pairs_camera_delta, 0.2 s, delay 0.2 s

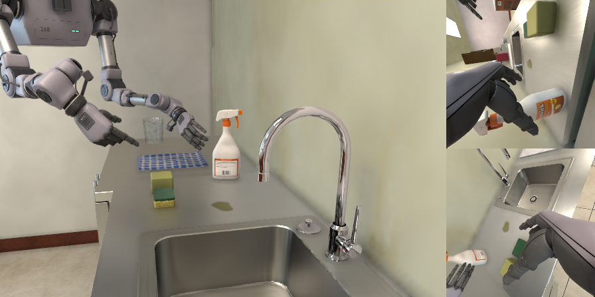R -282 -45 1019, 50 27 83, 51 68 -53, 71, tips 15 -12 123, 26 103 125, 5 43 74, -11 40 66, -27 38 60. L -78 -25 1367, 81 58 4, 13 -25 96, 96, tips 15 11 123, 26 -103 125, 5 -105 125, -16 -104 122, -40 -101 104. Base. Camera 458, 0 -97 -25

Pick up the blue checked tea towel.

R: position x=+0 y=+0 z=+0 grip=-1 thumb thumb_x=+0 thumb_y=+0 thumb_z=+0 index index_x=+0 index_y=+1 index_z=+0 middle middle_x=+0 middle_y=+0 middle_z=+0 ring ring_x=+0 ring_y=+0 ring_z=-1 little little_x=+0 little_y=+0 little_z=-1 | L: position x=-26 y=+24 z=+52 rotation rx=-2.9 ry=-12.7 rz=+9.8 thumb thumb_x=+0 thumb_y=-3 thumb_z=+1 index index_x=+0 index_y=+2 index_z=+1 middle middle_x=+0 middle_y=+0 middle_z=+0 ring ring_x=+0 ring_y=+1 ring_z=+0 little little_x=+0 little_y=+1 little_z=+1 | base forward=+0 left=+0 turn_left=+0.0
